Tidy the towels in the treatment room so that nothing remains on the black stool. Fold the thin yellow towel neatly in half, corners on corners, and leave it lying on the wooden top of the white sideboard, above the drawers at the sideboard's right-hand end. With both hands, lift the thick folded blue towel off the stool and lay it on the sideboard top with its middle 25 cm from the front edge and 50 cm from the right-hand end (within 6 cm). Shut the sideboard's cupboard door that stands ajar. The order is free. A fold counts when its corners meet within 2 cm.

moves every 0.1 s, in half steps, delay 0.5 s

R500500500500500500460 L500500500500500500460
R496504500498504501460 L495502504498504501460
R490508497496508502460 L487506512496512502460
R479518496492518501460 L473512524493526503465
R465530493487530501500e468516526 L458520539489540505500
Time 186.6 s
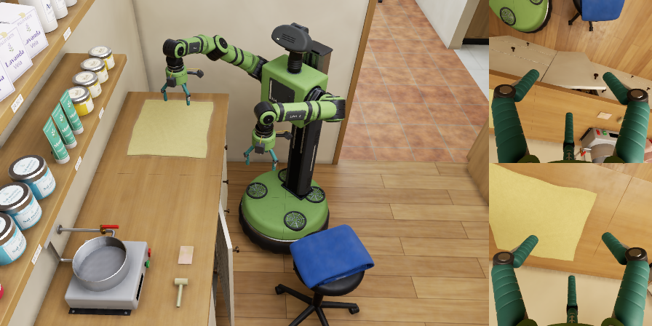C545 R433748591500600500568500427102e469719643 L517766515500600500569500427102e580723540

R449542491481544501500e457520537 L440528555485556506500
R436552487477552503500 L426532567482568508500
R429558486474558504500 L416536575480576508500
R429558484472560505500 L415536576480580510500e466500507
R429558484472562505500e462526544 L415538578480580510500
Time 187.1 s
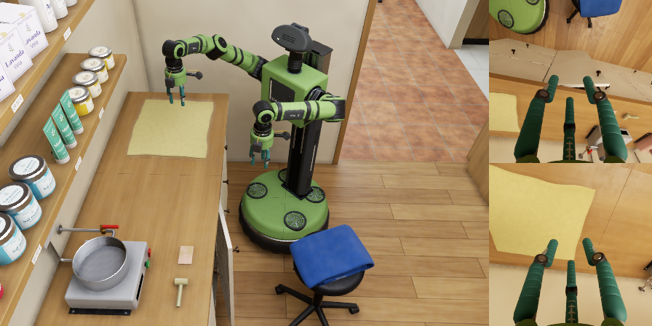C545 R430751590499600496561497421043e467720646 L513767518498600497559498419043e580723541

R429558484472562505500 L413538579480582510500
R429558484472562505500 L413538579479582511500
R427558487474562504500e472532527 L413538579479580511500
R427556487474562504500e474534521 L416534580479580511500
R430554488472562505500e476530516 L416532580480580510500
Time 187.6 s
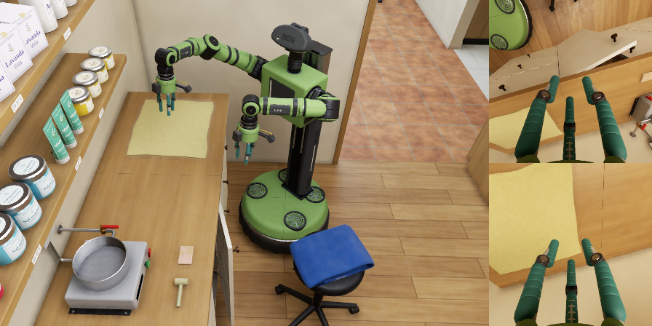C545 R416763587491598480525483405043e458725655 L497775533487598486509487401043e574723542

R428552488472562505500e481530512 L416530580480580510500
R431552490472562505500e481534506 L416530580479580511500
R429550490472562505500 L416530580479580511500
R431552490474560504500 L417530582479582511500e443526519
R431552490474560504500e492540480 L418530579480580510500e442530522
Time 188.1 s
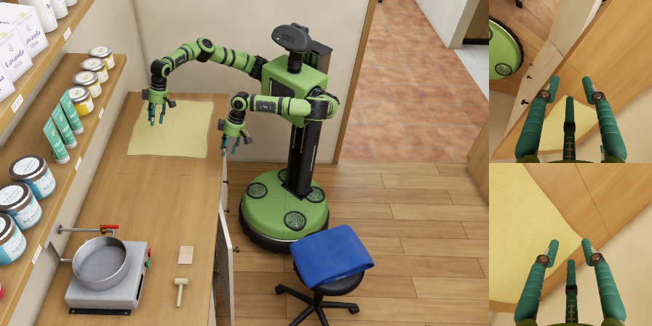C545 R400775584476592469481464409043e452731660 L478783550471594483454471416043e563726544

R433552489474558504500 L422532578480578510500
R439554488476554505500 L429538568482568509500
R446560490481544506500e496548469 L439546557484558509500
R462564492486532503500e493550473 L454552541490540506500
R474562494492520501500e495548478 L469556526493524505500
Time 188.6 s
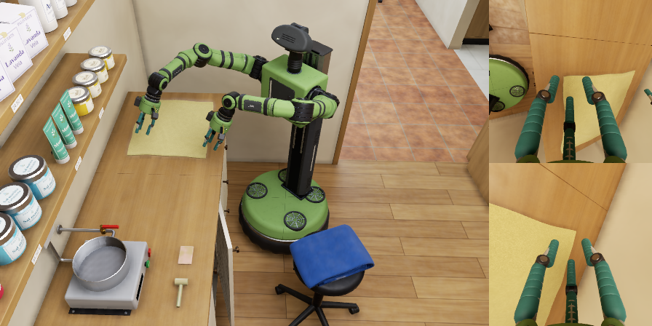C545 R385786582459585466446447434043e449739658 L461789568456590491419457461043e550731548

R485552495e499534483 L483550511496512502500
R492540497 L493540505
R497524497 L498524501
L500512500
hold
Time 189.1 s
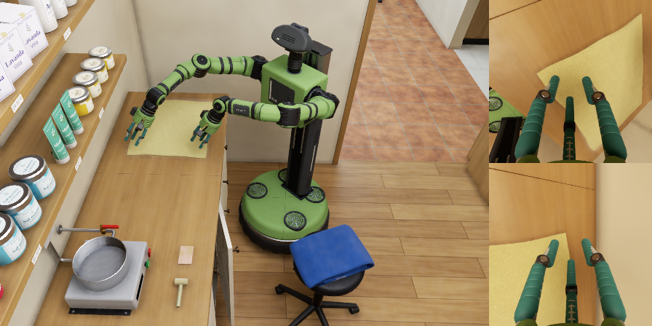C545 R375799580447579470431439461043e448749652 L448799579450587500413450500043e540740551

hold
R500502500 L499502498
R497510499 L503508490
R497518497 L504518483501500502500
R497526497 L506526478
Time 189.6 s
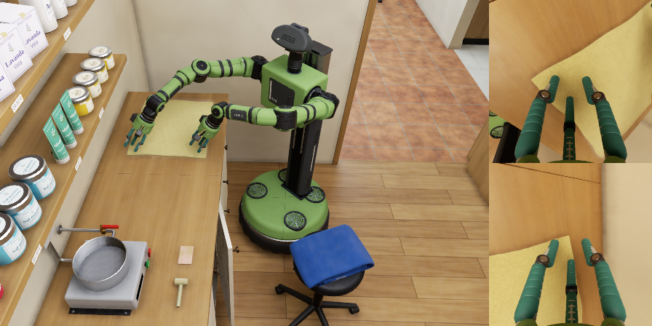C545 R374804580446579470431439462043e448752651 L447804580450587501413450502043e539743552

R497530497 L505530481
R499526498 L505528487
R499520498 L501520493
L501512497
R500512500500500500500
R499510498500500500500 L499510498
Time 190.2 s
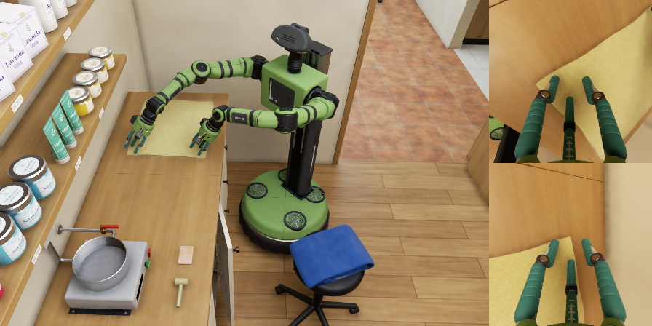C545 R373808579446579470431439462043e448755650 L448808577450586501414450502043e540745549

hold
hold
hold
R503514501501500497460 L506512498501500497460
R508518503501500497460 L510516498501500497460
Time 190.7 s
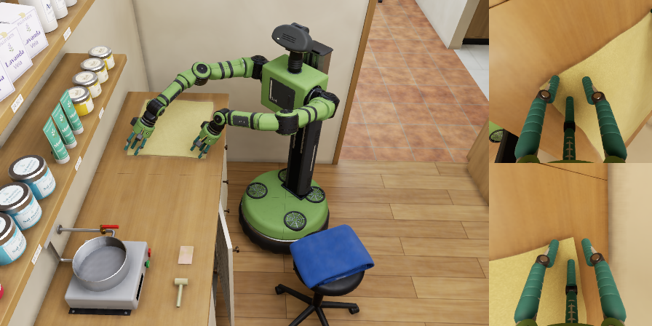C545 R373809579446578470431438462043e448755649 L448810576449586501414449502043e540746549

R508520503502500499461 L510516498501500497460
R503514503500500500500 L508512499
R502508504 L504506498
hold
hold
hold
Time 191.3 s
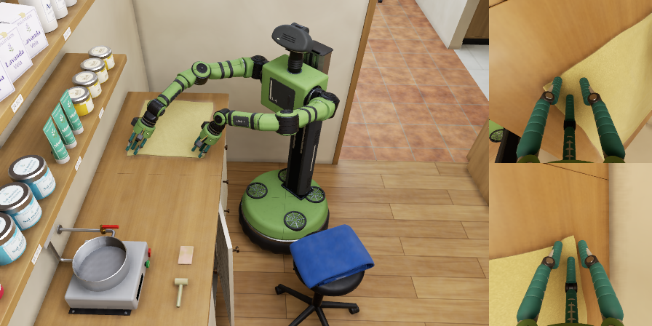C545 R374811580446579470431438462008e448755651 L449811576449586501414449502012e541746548

R500498504 L503494501
R500484511 L503480507499502498500e502480506
R498458522503502497500 L501454519500504500500
R498430538 L501428534499510503500
R499406556501502497500 L503406555500514504500
R502398573501502497500 L506400571500520506500
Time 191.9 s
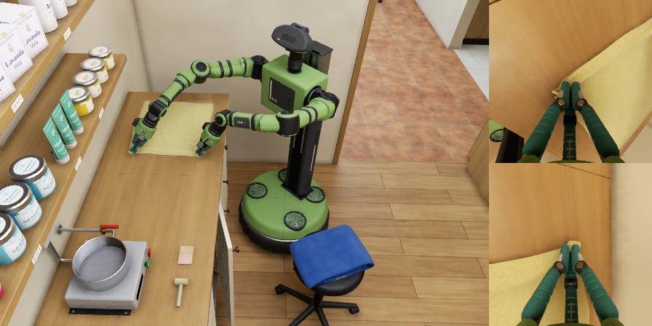C545 R375811580445578470432438462006e447754652 L450811576449586502414449502005e541746548

R500400589501504497500 L503402587501526508500e503460518
R501408601e494456602 L502412599503530512500e498464520
R500424617501504497500e496470612 L503426611505534513500e492474523
R500440627501504497500 L503442622505538513500e486484523
R501460634501504497500 L502460627506540515500e479496524
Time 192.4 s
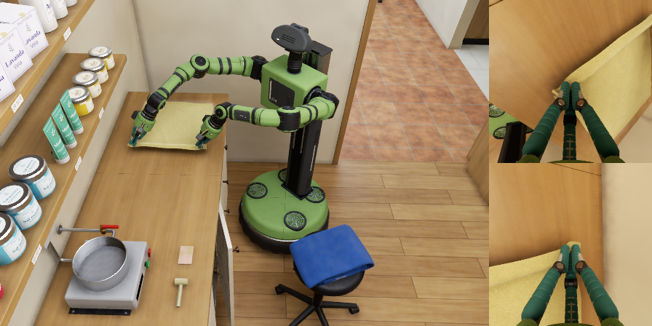C545 R375799587446579471430439462006e446745661 L450799582448585504415448507005e542739550

R502478636501504497500 L502480631506540515500
R502504636501504497500 L504506630508540514500
R504526635501504497500e511548617 L503526628508540514500
R502546631503504497500 L503544624510540513500
R502558625 L503558618510538513500
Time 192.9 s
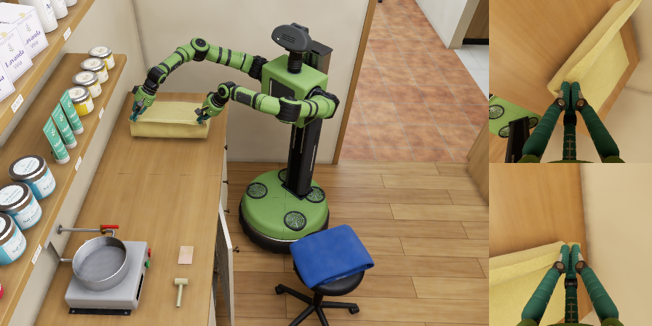C545 R375782609447580473428440464006e446739684 L451782605444580519424441525005e540734555

R501568614501504497500 L503570607509534511500e458554528
R502576601502504499500 L503578596508530510500e460556529
R504578589502504499500 L505580585508526508500e463558530
R504578578 L503578575508524508500e468558528
R501568566499502498500 L502570564507520506500
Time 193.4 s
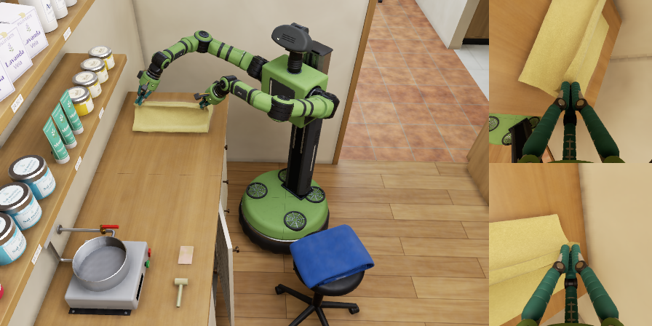C545 R376785637448581475426442465006e449747709 L451785632444573539440432542005e532740561

R501558556 L502560551506516504500
R502540540499502498500 L503544538503512503500
R501526528502502499500 L501530523503508503500
R500514515 L500516511
hold
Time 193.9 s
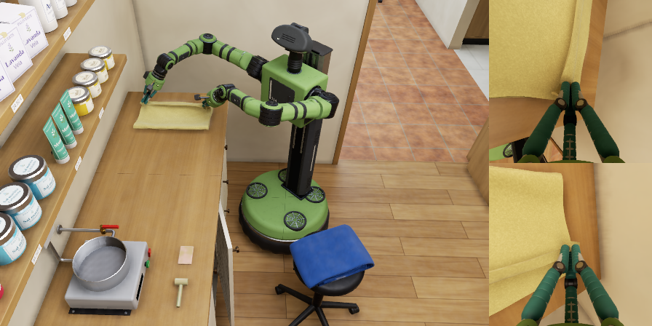C545 R377801657448582477425443466006e455758723 L452801651449567554454426549005e524752568

L501504502500502500500
hold
hold
hold
R500498500500500500533 L502498499500502500534
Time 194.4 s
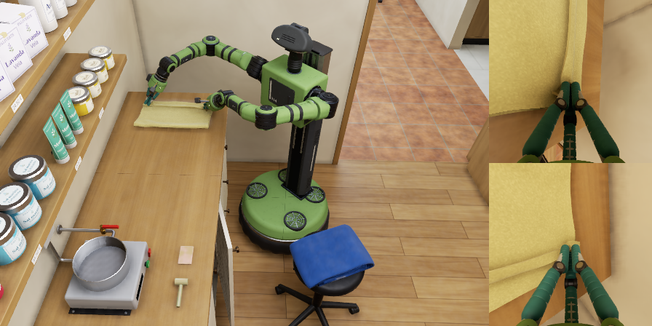C545 R377808665448583478425444466006e457762726 L452808658452565559459424549005e522757570

L502496499
R499492503 L501492502
R500490504 L500490504500500500500
R501486513 L499486509
R501486519 L501484513
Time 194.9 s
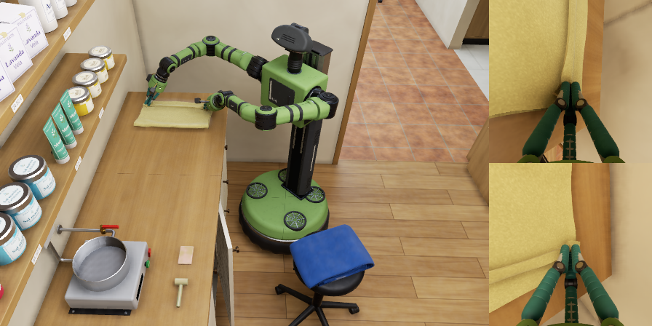C545 R377808665448583478425444466009e457762726 L452808658452565559459424550005e522758570

R501480523 L501478513
R501470517 L501470508
R504446498 L503448490
R509426475 L508426473
R522408448 L523410451e533456454
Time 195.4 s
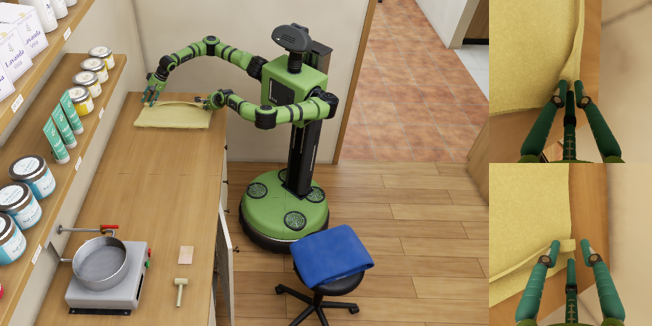C545 R377806667448583478424444467039e457762727 L452806659452565559459424550036e522757571

R535406432 L536406440e543450446
R537418433 L537418444
R532438446 L532438457
R519464468 L520464475
hold
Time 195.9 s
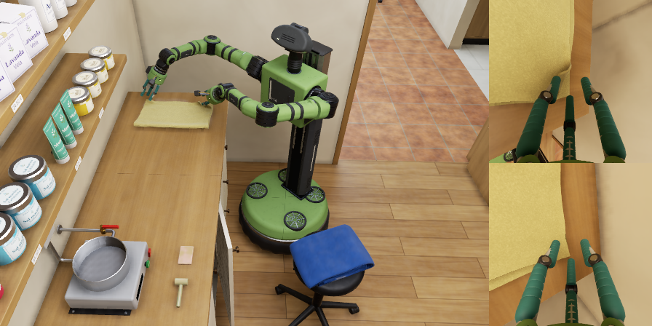C545 R378794665448583477425444466039e457760726 L454794656452565559459424550039e524751568

hold
hold
R500498500 L500498500
R500490500e500494500 L500490500e500490500
R500474500e500478500 L500474500e500474500
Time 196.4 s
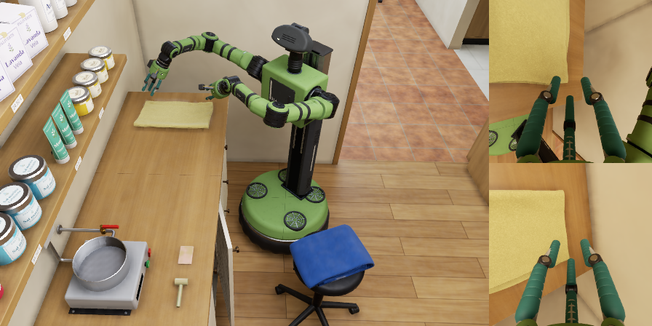C545 R384782655448583478425444466039e454754721 L460782648452565559459424550039e531745560

R500456500e500460500 L500456500e500458500
R500442500e500448500 L500442500e500448500
R500436500e499442498 L500436500e501442502
R500442500e500444500 L500440500e501446502
R500448500e500450500 L500448500e500450500
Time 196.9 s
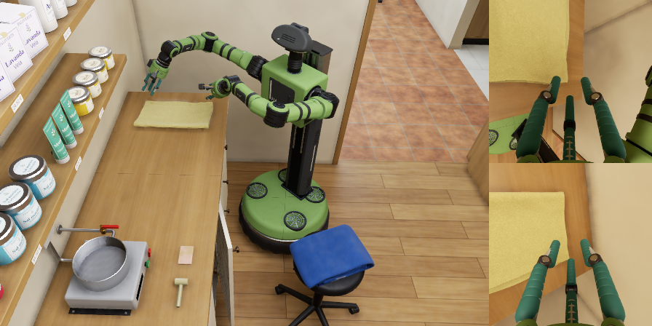C545 R384780655448583478425444466039e454753721 L459780648452565559459424550039e531744560

R500456500e501452502 L500456500e500452500
R500468500e502458504 L500468500e497458499
R500484500 L500484500
hold
hold
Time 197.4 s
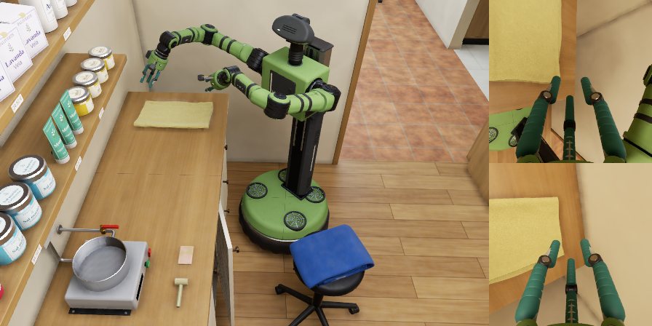C545 R384768655448583478425444466039e454741721 L459768648452565559459424550039e531732560

hold
hold
hold
R507498497499500498540 L508502482498496501540
R516498491499500498540 L516508459495492504540
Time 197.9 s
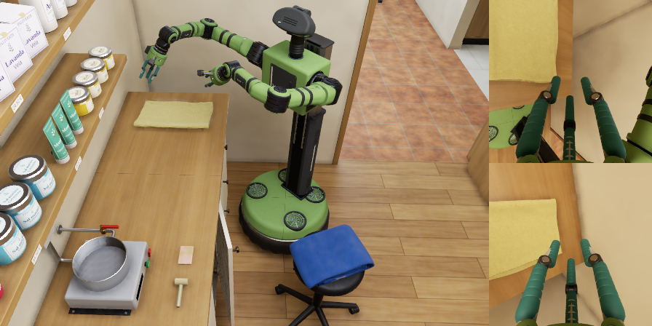C545 R384764655448583478425444466039e454736721 L459764648452565559459424550039e531727559

R531500481498498494540 L527520418489486509540
R546502470496496491540 L539530384483480511538e575470435
R562504462495494487521 L549536357479474513500
R571506456494492485500 L553540344477472514500
R578510453493492483500 L555542339476472514500
R577512451495492483500 L554542337476472514500
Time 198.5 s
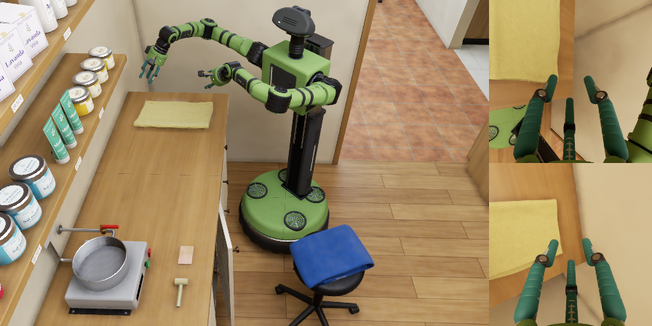C545 R386764654449583477424444467065e454736721 L461765644450565557459424550072e535726555

R579516450495492483500 L554542337474470515500
R580516448495492483500 L556544336476470514500
R583518449495492483500 L556544336476470516500
R583518449495492483500e495486489 L555542335476470516500
R583520449495492483500 L555542335474470515500
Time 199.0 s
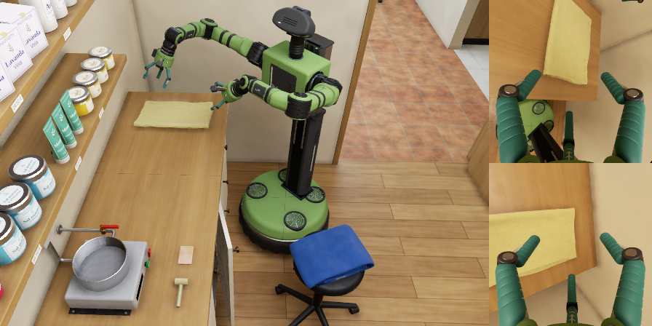C545 R399765646458586472421450465098e454736721 L471773613434566536457428554098e556724539

R583522449494492481500 L556542336474470515500
R583524449494494481500 L558542336476468514500
R583526449494494481500 L558542336476468514500
R585526448495494483500 L558540336476468514500e609548512
R586526447495494483500e490484470 L558542336476470514500e596542517
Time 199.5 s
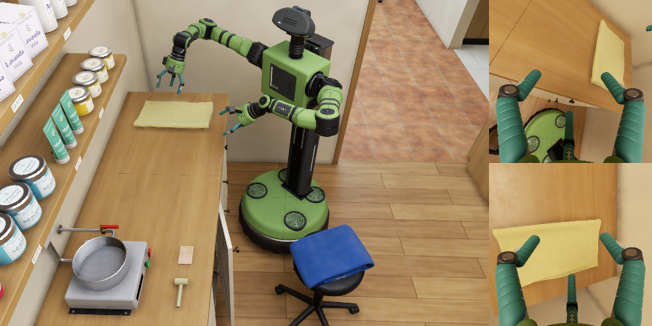C545 R416769634471590467417459462098e453734718 L482782578421561509454432556098e583734528

R586526447495494483500 L557540338476470516500
R586528447495494483500 L556544341476472514500
R586530447495494483500 L548554353477474514500
R586530447494496481500 L535568369481478512500
R586530447494496481500 L514590397488484507500
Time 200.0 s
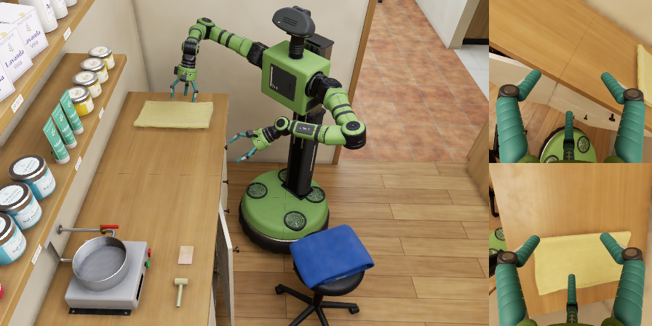C545 R434774623484591462414468460098e450732713 L494790543416551480448436557098e607746529

R586532447496496480500e486486445 L497610419493490505500
R586532447497496482500e486484441 L483622438
R586532447497496482500e489484435 L475628445496498502500
R588532446495498483500 L473632446496498502500
R589532448495498483500 L472632449e429586512
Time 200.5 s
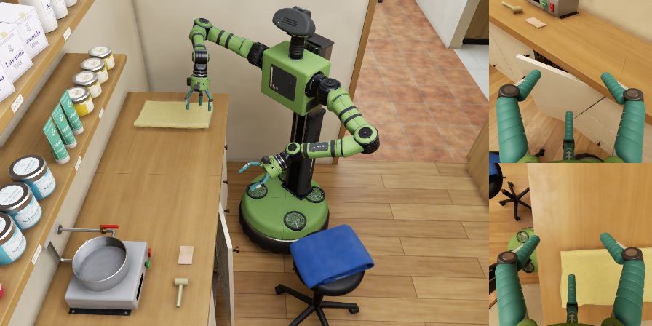C545 R453780612497591458412478458098e447729704 L504802511417537458444440557098e615755532

R589532448495498483500 L471624451e430582518
R589532448494498481500 L469610456501498502500
R589532448494500481500 L465582467
R590530450494500481500 L459554478
R592530449495500483500 L453524485500498500500
